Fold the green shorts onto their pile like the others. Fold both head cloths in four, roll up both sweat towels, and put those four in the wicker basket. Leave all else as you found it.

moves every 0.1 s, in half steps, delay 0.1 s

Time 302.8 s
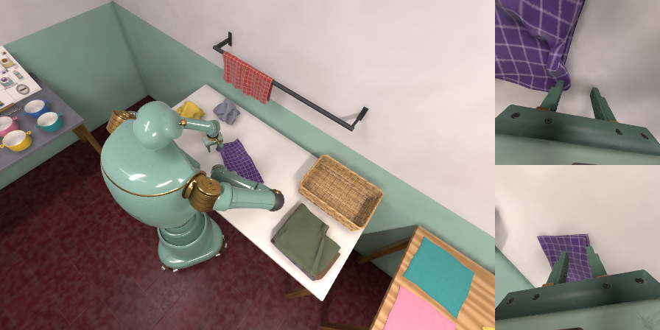C559 R500802395537591517417541461034e541740349 L465817465499600500409499458051e393757471

L498482499
L498476499
L501472498
L505472498
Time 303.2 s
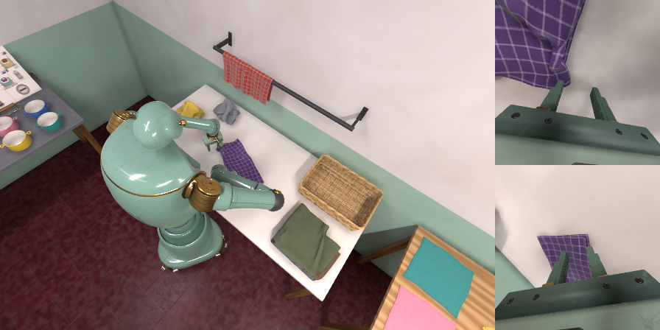C559 R500802395537591517417541461034e541740349 L465813465500600500409500458051e393756473

L513474496
L522480493
L526488493
L527494496
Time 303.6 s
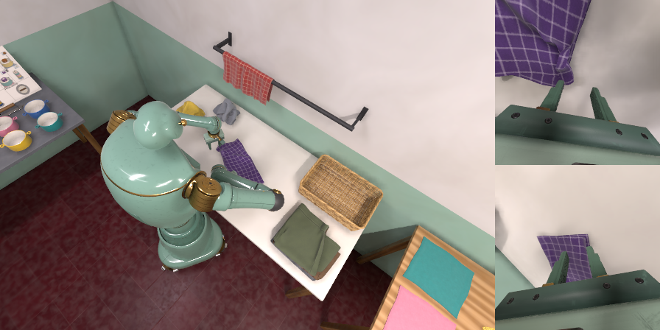C559 R500802395537591517417541461034e541740349 L469808464500600500409500458051e398754473

L526498497
L524500501
L520500501
L513498502
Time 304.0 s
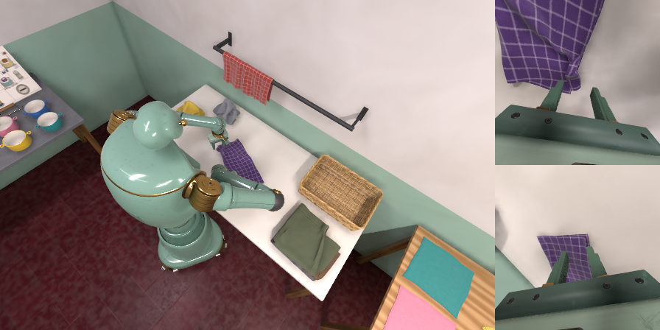C559 R500802395537591517417541461034e541740349 L475808464499600500409499458051e403753472

L507498499
hold
hold
hold
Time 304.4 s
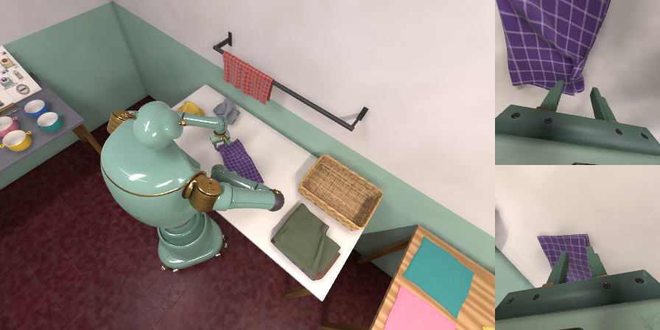C559 R500802395537591517417541461034e541740349 L476808464499600500409499458051e404753471

L501504498
L504508497
L505514494
L506520492
L505522494
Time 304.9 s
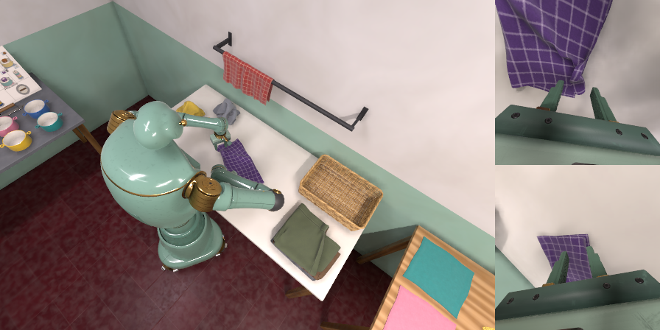C559 R500802395537591517417541461034e541740349 L477810463499600500409499458051e405754470

L504522497
L501522498
L499522497
L497518496
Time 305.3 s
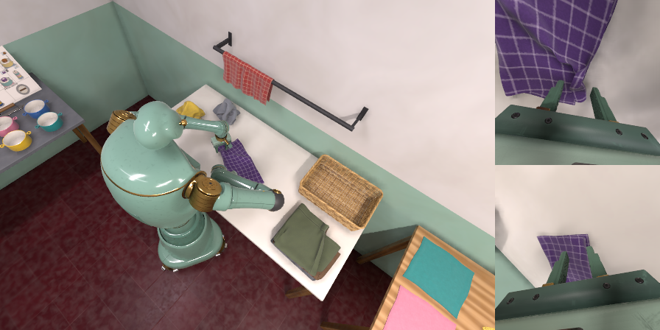C559 R500802395537591517417541461034e541740349 L478815463499600500409499458051e405756468

L499512497
L496504496
L491500495
L489496495
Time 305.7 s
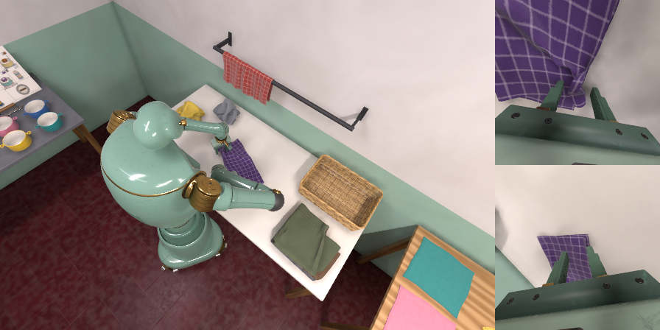C559 R500802395537591517417541461034e541740349 L477818462499600500409499458051e404757467

L489492495
L487490495
L488490494
L488490494
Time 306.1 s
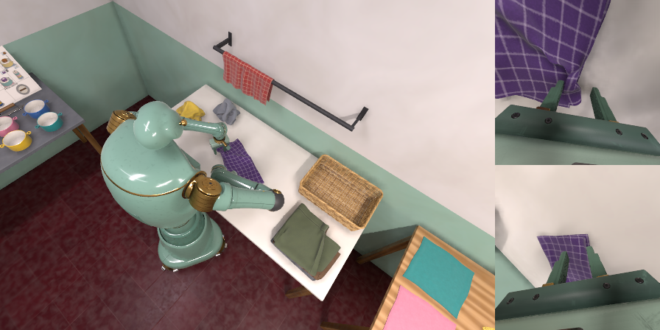C559 R500802395537591517417541461034e541740349 L474816461500600500409500458051e402757468

L485490495
L482490495
L480492495
L478496495
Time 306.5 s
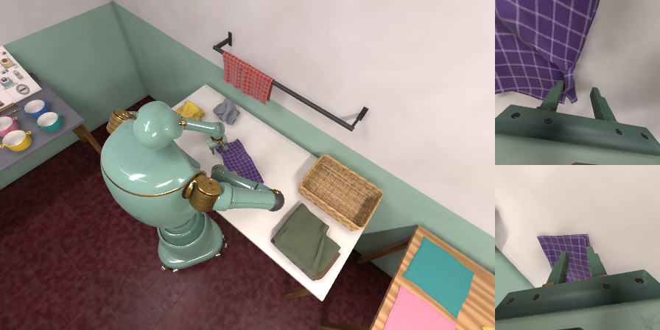C559 R500802395537591517417541461034e541740349 L471814460500600500409500458051e398757470

L475498496
L475502496
L474504498
L471506499
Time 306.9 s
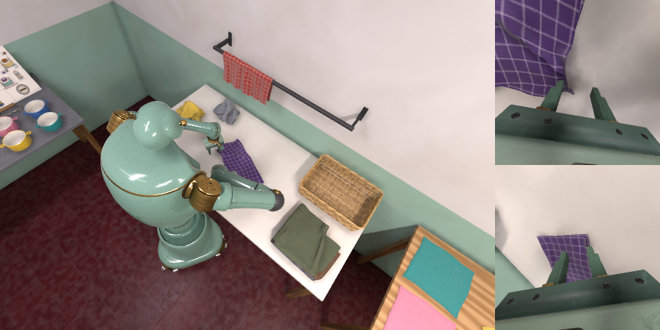C559 R500802395537591517417541461034e541740349 L466814459500600500409500458051e393757471

L471506499
L473504500
L476500499
L485498499
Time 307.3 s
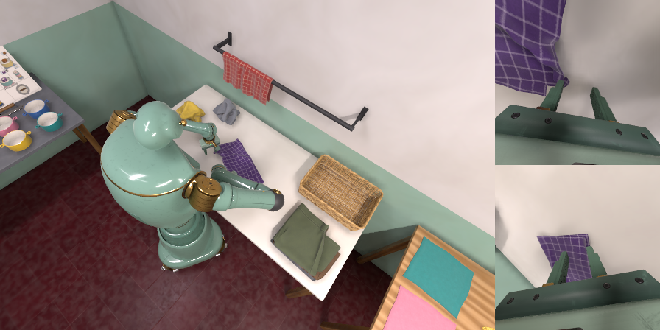C559 R500802395537591517417541461034e541740349 L460815459500600500409500458051e387757472

hold
hold
hold
L498496499
L496490500
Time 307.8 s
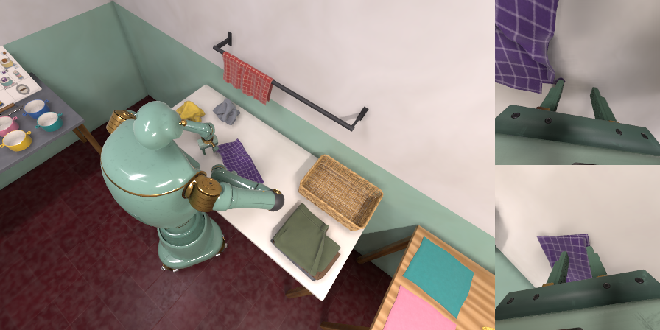C559 R500802395537591517417541461034e541740349 L458815459500600500409500458051e387757472

L493482501
L496476500500500500496
L505472498e504496504
L513472500
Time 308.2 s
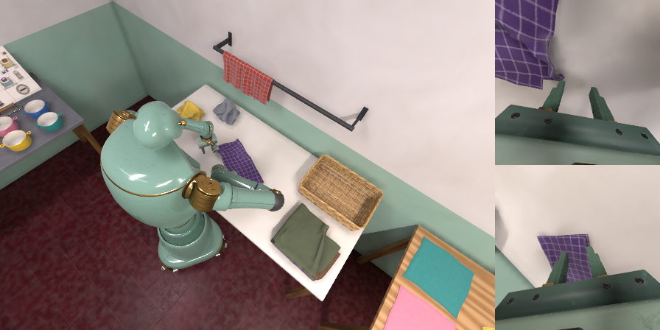C559 R500802395537591517417541461034e541740349 L458810459500600500409500458047e387756474

L521480499
L524490501500500500497
L526496502
L525500504
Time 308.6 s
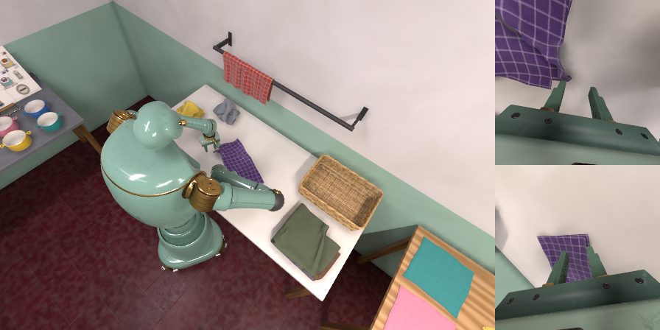C559 R500802395537591517417541461034e541740349 L462807459500600500409500458044e390755474

L519502503
L513500502
L506500501
L502500501
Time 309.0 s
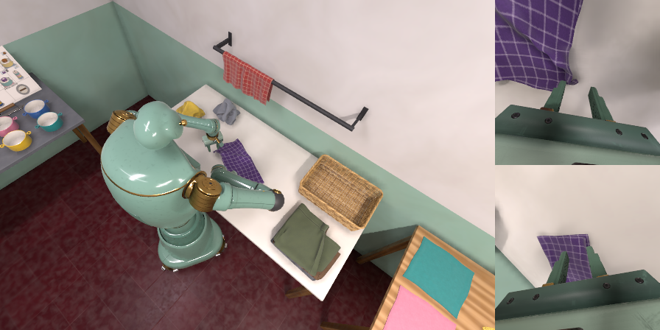C559 R500802395537591517417541461034e541740349 L466808460500600500409500458044e394755473

hold
hold
R503500504499498502500 L501498498500498500500
R509498509499496502503 L501496498501496498500
R516498517499494502500 L504494497499494497500
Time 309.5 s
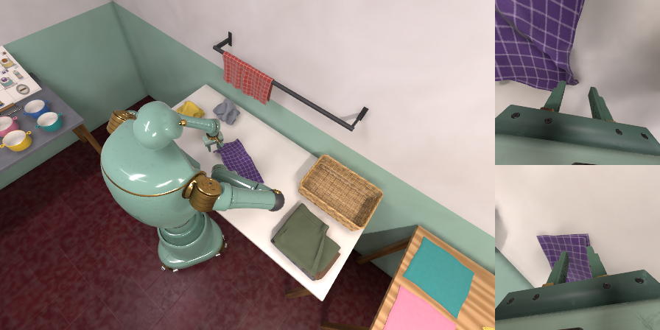C559 R500802396536592517417540460034e541740349 L466808460500600500410500457044e395755473

R520498522498490504506 L506492496499490497503
R528496528496486507500 L507490495499486497500
R534496535498482508503 L508488493499482497504
R535498538498482508500e513468491 L511486492498482495500
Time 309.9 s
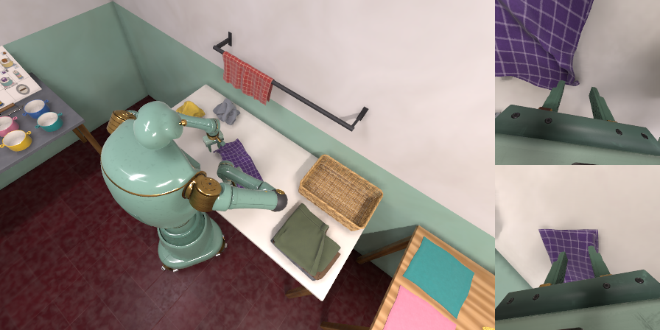C559 R507802403530593519421536451043e544734346 L468806459502600499415502447049e395754473

R534496540498482508503 L511488492498482495503
R532496539497480510500 L508490493497480496500
R533496537495480509503 L511490492499480497500
R531496536496482507500 L511490492500482496500
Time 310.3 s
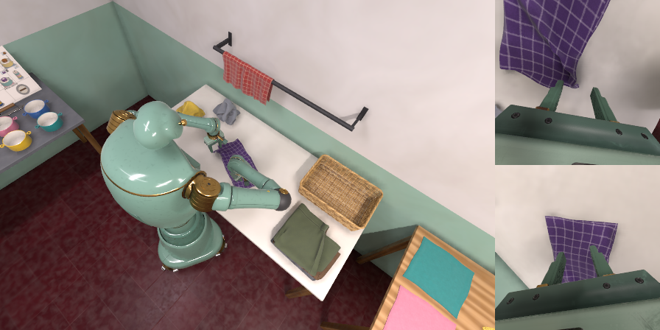C559 R514801411521596520426529439049e546729346 L471803457506600499424503435052e396754473

R529496535498482508503 L509492491498482495505
R527496536498480508500 L509492491498482495500
R526496533498480508503 L511492492500482496500
R522498531498482508500 L511494492499480497500
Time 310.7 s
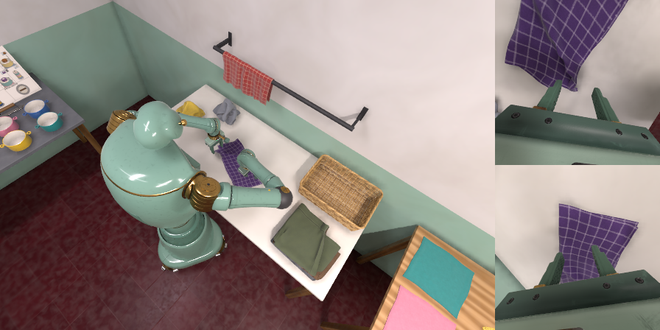C559 R520801418513597520433524429055e547727347 L472802455509600499432505426057e397754473

R520498531498482508503 L512494490497480496505
R520498528496480507500 L512496490498482495500
R519498525496480507503 L510496489498482495500
R517498524498482508500 L510496489498482495500
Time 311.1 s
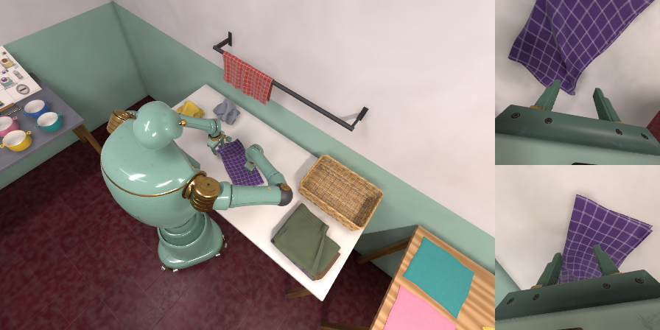C559 R525801425504598519443518420061e547725349 L475801453513599499444506417062e398755472

R515498523498482508503 L511496492500482496505
R514498521496482507500 L512496490499480497500
R512498520496482507503 L512496490497480496500e506510488
R510498516498482508500 L512498490498482495500e504512488
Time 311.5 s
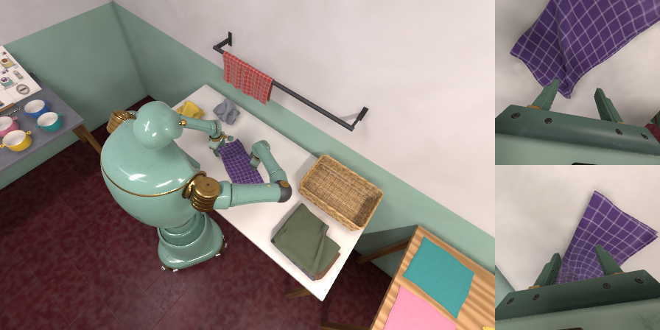C559 R528801431494599516456512411067e546725354 L478800451516599500459506409067e399756470

R507498513498480508503 L510500489500482496504
R506498510496480507500 L512500490499482497500
R504498509496482507500 L513500488498482499503
R502500510498482504500 L512500486498480499500
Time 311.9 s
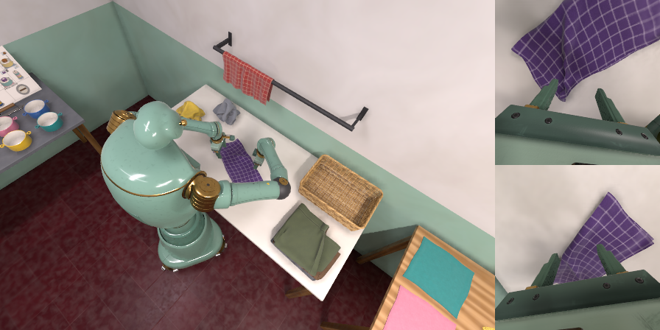C559 R530801433487598513467508406070e545725357 L480800449518598501471506404074e401757469

R497502510497480501505 L512500486498480499500
R494502512498480499500 L513502484498480499500
R490502515498480499500 L515504483498482499504
R487504516498480499500 L516504481498482499500
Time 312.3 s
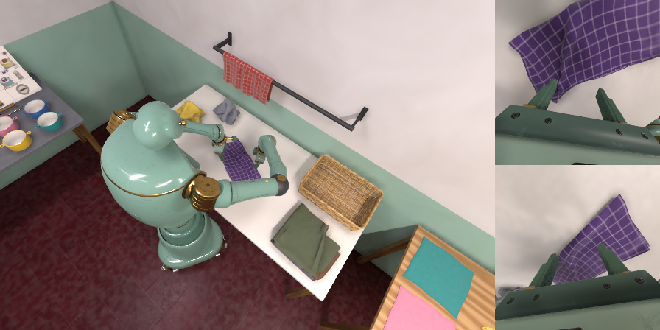C559 R529801436484598508484505401075e543727362 L484801445518598502488505401078e405758466

R484504519498480499504 L516506481498480499500
R482506518496480498500 L514506482498480499500
R481508520498480499503 L514508482497482501505
R481508520498478499500 L514510482497482501500
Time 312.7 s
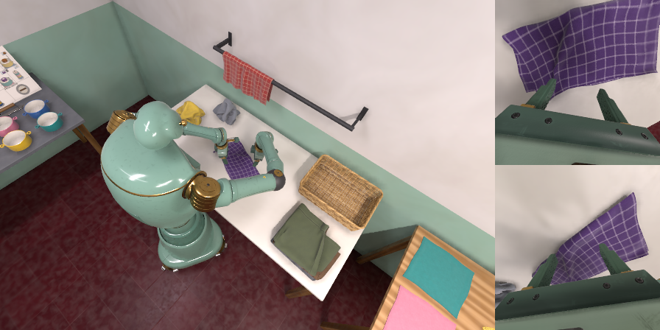C559 R525803440483599504500504400082e540728369 L487802441518598503503503400083e409759462

R479508519498478499500 L513510484498480499500
R480510517498480499500 L511510483498480499500
R483512516498480499505 L509510487498482499504
R484512514498480499500 L508512488498482499500
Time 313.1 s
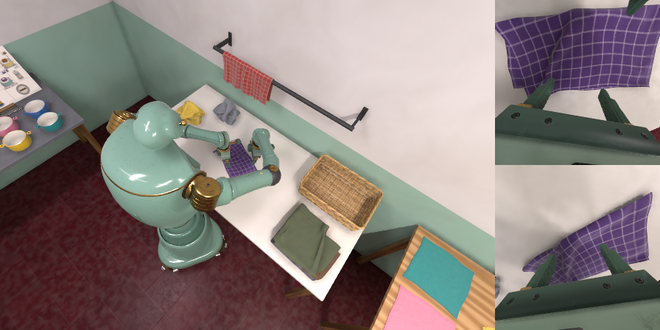C559 R521805444483599499517502401087e536730376 L490805438517598504518501402087e412761458

R486514511498480499500 L507514490498480499503
R489516508497480501500 L504514493500480500500
R494518504497482501500 L501516494500482500500
R497526501498488499500 L499528497
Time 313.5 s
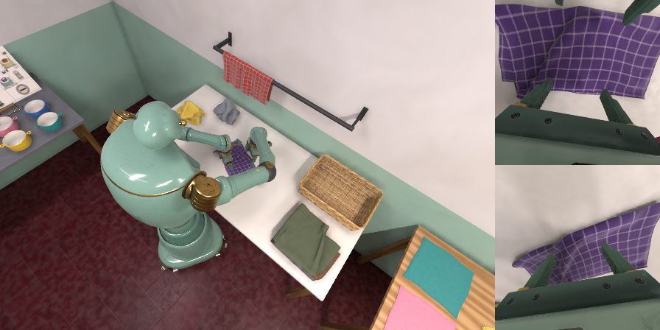C559 R519809446483598495531500405087e532733380 L491808436516598506532500405090e413762455

R500534500501494498503 L500536500498498499500
R500538500 L500536500
R500538500 L498534499500500500500
R500528500 L498526499
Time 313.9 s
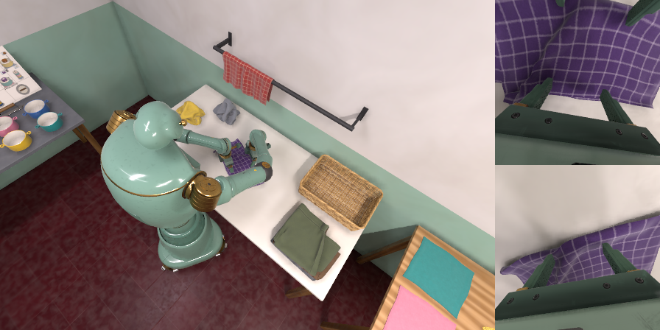C559 R519817446484598494534500406090e528737382 L491817437516599505533500406090e412764453

R500516500e495502506 L498514499
R498506499500500500497 L500506500
R500500500500500500496
R500498500500500500509
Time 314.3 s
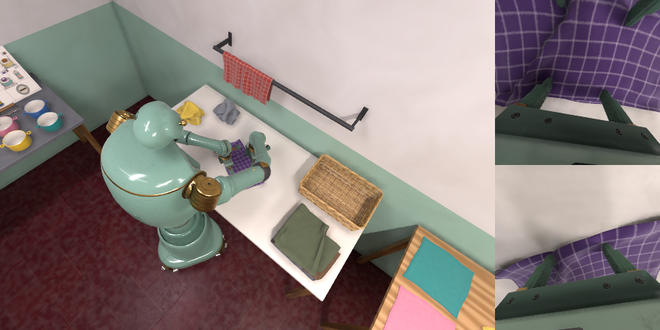C559 R519820446484598494534500406086e527737383 L491819437516599505533500406090e412765453

hold
hold
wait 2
R500502500
L500502500
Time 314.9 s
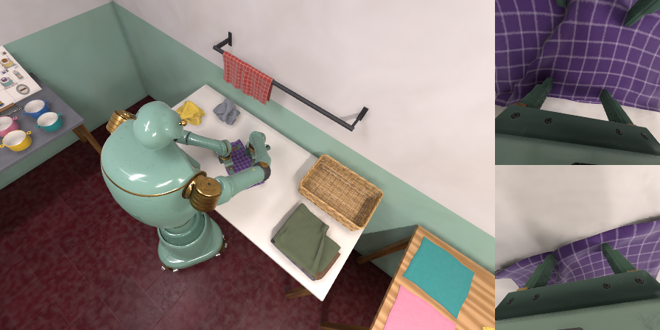C559 R519820446484598494534500406089e527737383 L491819437516599505533500406090e412765453

hold
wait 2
R500502500
R500504500
hold
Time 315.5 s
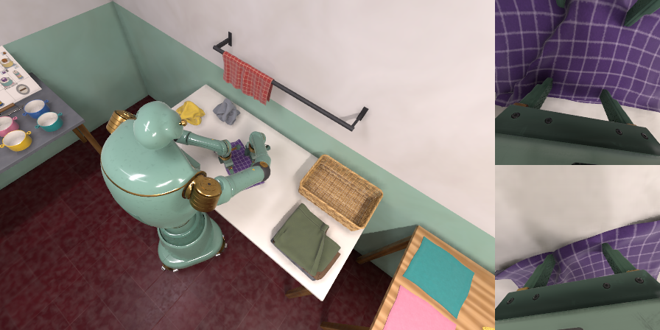C559 R519820446484598494534500406089e527738383 L491819437516599505533500406090e412765453

hold
hold
R501504498
R501506498
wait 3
L500504500
R498508499502500501494 L500506500500500500493
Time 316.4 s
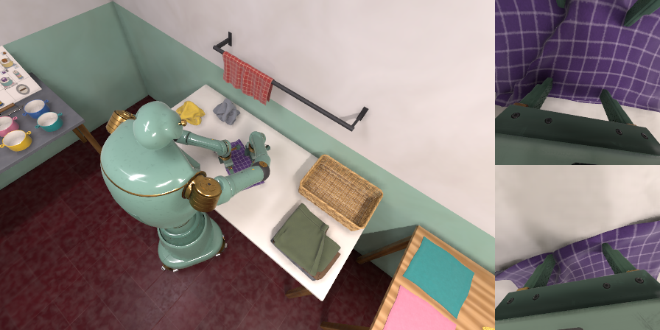C559 R519820446484598494534500406089e527738383 L491819437516598505533500406090e412765453

hold
hold
hold
R500508500502500501494 L498506499500500500494
hold
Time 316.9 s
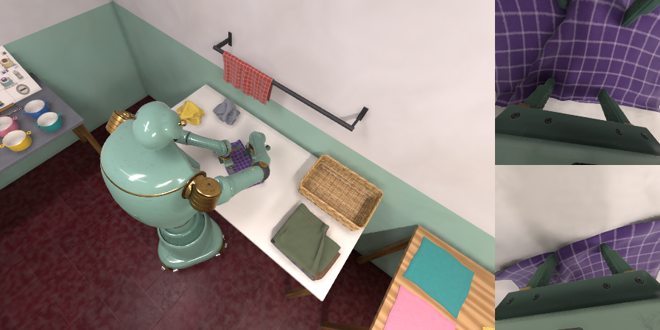C559 R519820446484599494534500406078e527738383 L491819436517598505533500406078e412765453

hold
R498508499502500501493 L500506500499500502494
hold
R500508500500500500494 L500506500500500500493
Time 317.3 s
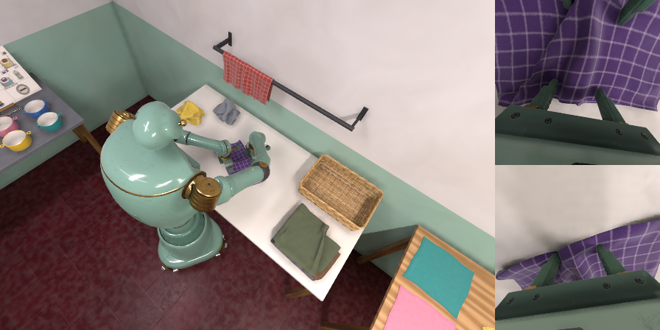C559 R519820446484599494534500406071e527738383 L491819436516599505533500406072e412765453

hold
R499506497502500501500
R499506497502500501494 L500506500500500500494
hold
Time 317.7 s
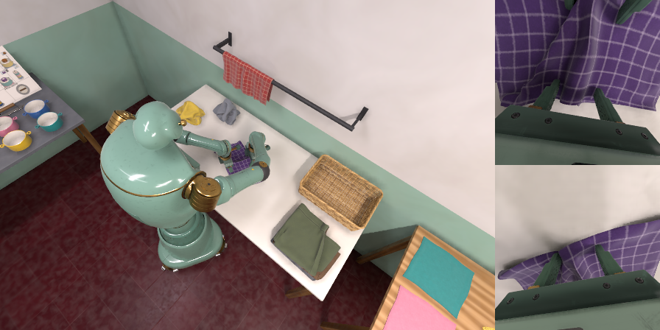C559 R519820446484599494533500406059e527738383 L491819436517598505533500406059e412765453

R500508500500500500494 L497506501500500500494
hold
hold
R498506499501500503494 L500506500499500502494
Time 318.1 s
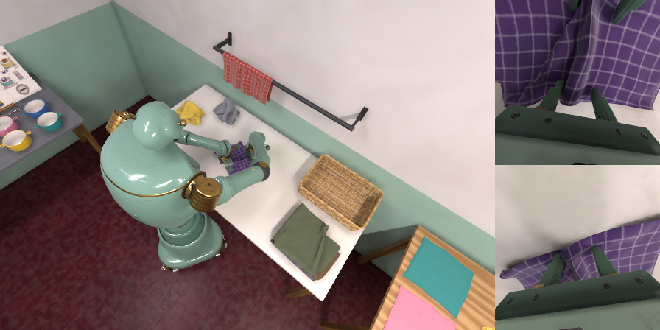C559 R519820446485599494533500406053e527738383 L491819436517598506533500406053e412765453

hold
hold
R498508499500500500493 L500506500500500500494
hold
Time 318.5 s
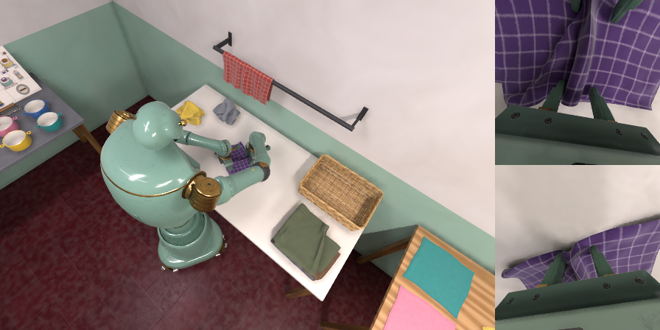C559 R519820446484599494533500406048e527738383 L491819436516599505533500406048e412765453

hold
R501508498502500501494 L498506499500500500493
hold
hold
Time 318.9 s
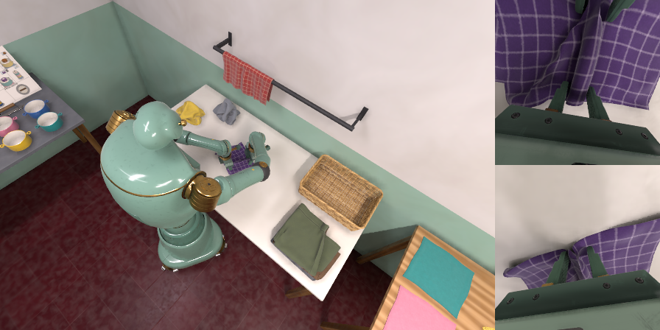C559 R519820446484599495533500406035e527738383 L491819436517598505533500406035e412765453

hold
R501508498500500500494 L499506502500500500494
hold
hold
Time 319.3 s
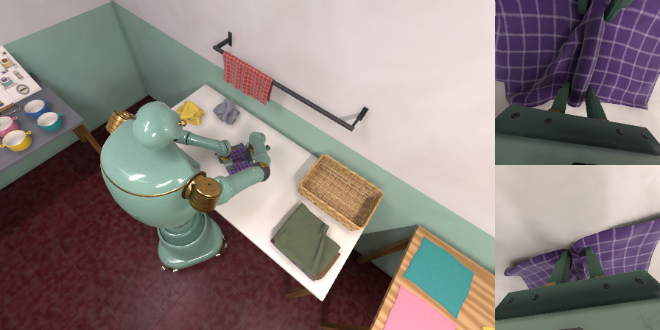C559 R519820446484599494533500406030e527738383 L491819436517598505533499406030e412765453

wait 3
R500508500500500500497 L498506499501500503497
hold
L500506500500500500500
R499506497500500500497 L499506502500500500497
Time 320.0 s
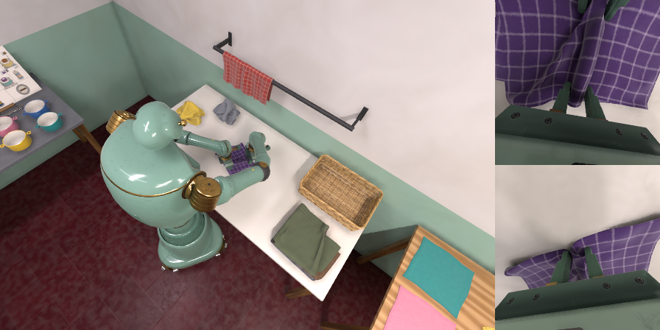C559 R519820446484599494533500406027e527738383 L491819436516598506533500406027e412765453

hold
R501508498499500502497
hold
hold
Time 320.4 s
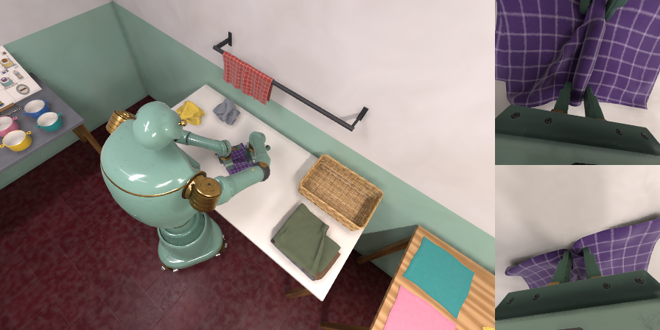C559 R519820446484599494533500406023e527738383 L491819436516598506533500406024e412765453

R501508498500500500497 L499506502500500500497
hold
R499508497500500500497 L498506499500500500497
hold
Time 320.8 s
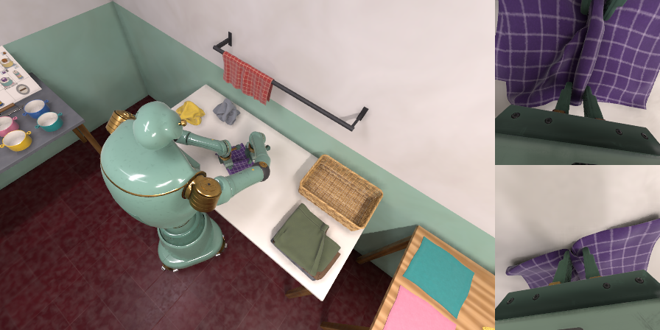C559 R519820446484599494533500406019e527738383 L491819436517598506533500406019e412765453

L500506500500500500497
hold
hold
R500508500500498500497 L499506502499500502497
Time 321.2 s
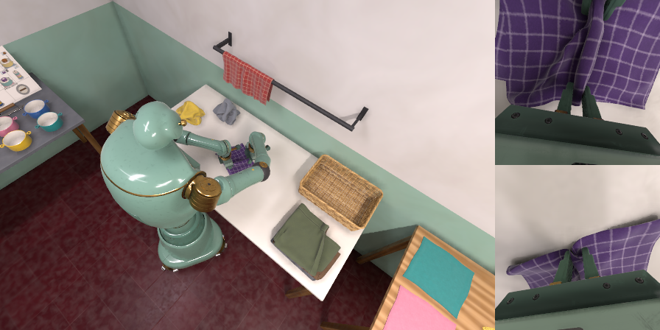C559 R519820446484599494533500406019e527738383 L491819436517598506533500406018e412765453

hold
R499508497500500500497 L500506500500500500497
hold
R501508498499500502497 L498506499502500501497
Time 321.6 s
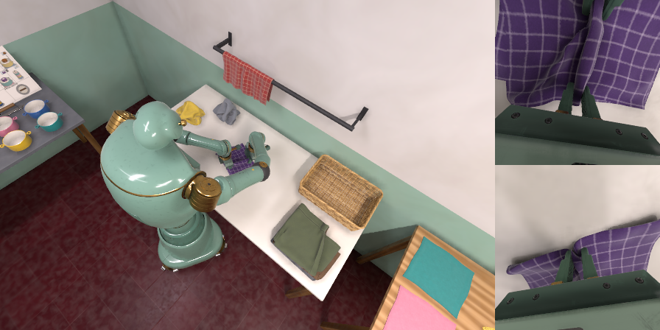C559 R518820446484599494534500406016e527738383 L491819436517598505533499406016e412765453

hold
R501508498500500500497 L500506500500500500497
hold
R501508498500500500497
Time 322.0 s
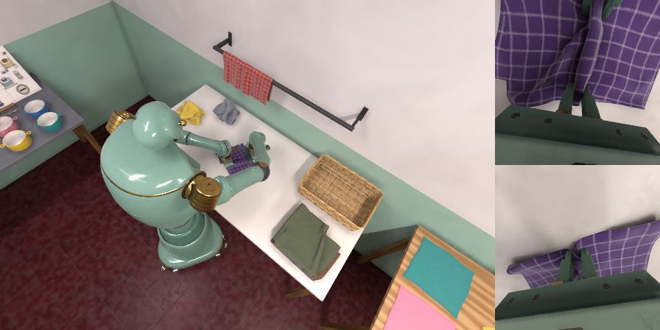C559 R518820446484599494534500406014e527738383 L491819436517598506533500406016e412765452

hold
R499508497500500500497
hold
R502508496500500500497
hold
R501508498500500500497
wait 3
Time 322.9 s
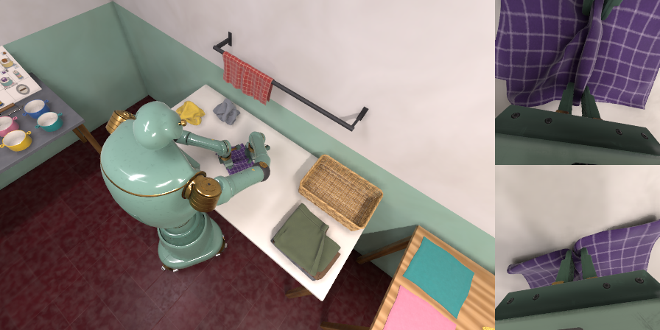C559 R518820446484599495534500406014e527738383 L491819436517598506533500406016e412765452

R502504496 L499504502
R502500496 L499500502
R501492498499500502497 L500492500500500500497
R498482499499500502497 L498482499500500500497
R498476499500500500497 L498478499500500500497
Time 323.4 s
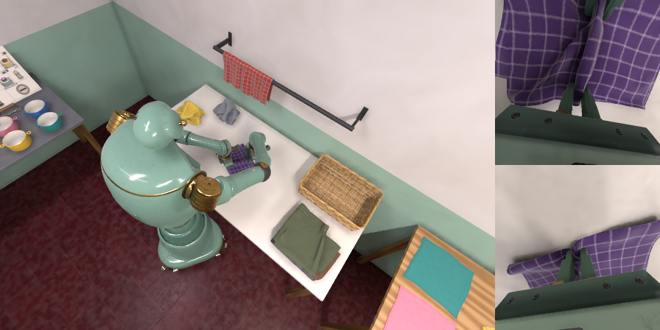C559 R519820446484598494534500406012e528738382 L491818437517598506533500406015e412765453

R498476499 L500478500500500500497
R498476499500500500497 L500478500500500500497
R500476500 L500478500500500500497
R500476500 L500478500
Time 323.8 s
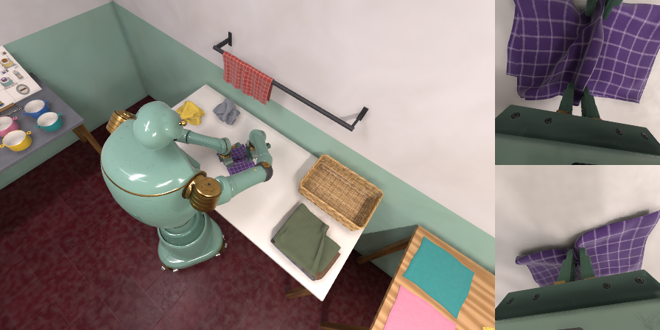C559 R518815446484599494534500406010e530735381 L491813437517598506533500406014e412764454

R498478499 L498480499
R498484499 L498486499
R500490500 L501490498
hold
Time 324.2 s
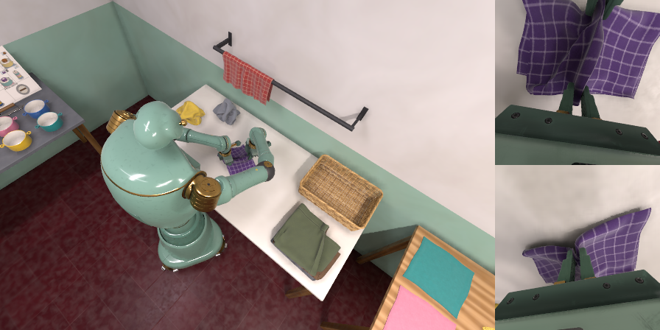C559 R518810446484599494534500406010e532733381 L491809437517598506533500406014e413763455

hold
hold
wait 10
R501496498 L498496499
R501490498 L498492499
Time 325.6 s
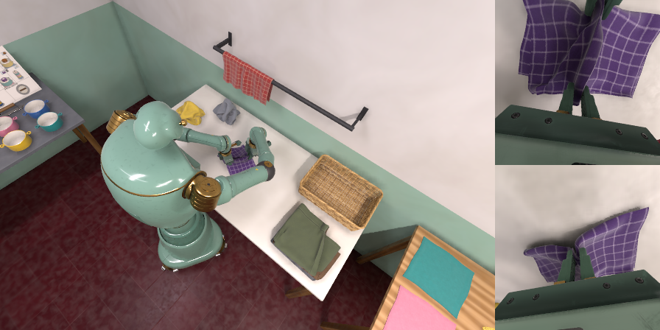C559 R519810446484599494534500406010e532732381 L491808436517598506533500406014e413763455

R498484499 L500484500
R498480499 L500478500
R498476499 L500476500
R500474500 L500476500
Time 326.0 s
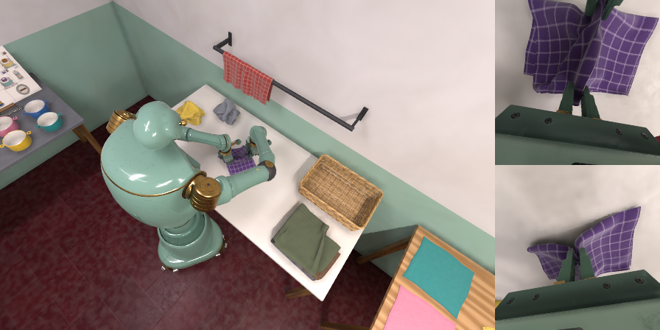C559 R519806446484599494534500406010e533730380 L491805437517598506533500406014e413762456

R500474500 L498476499
R498474499500500500497 L498474499
R499476497 L500474500
R500478500 L500478500
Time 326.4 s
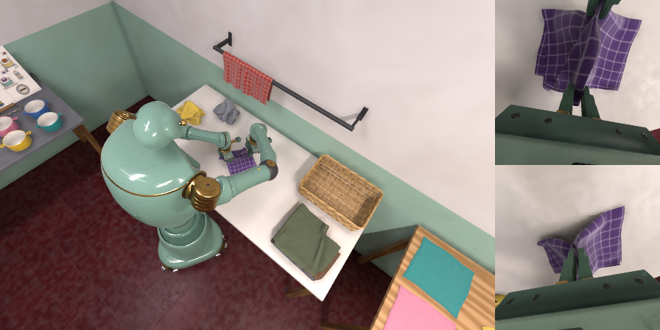C559 R518800446484599494534500406003e535727379 L491799437517598506533500406014e415760457

R500482500 L501484498
R498488499 L500490500
L498494499
hold
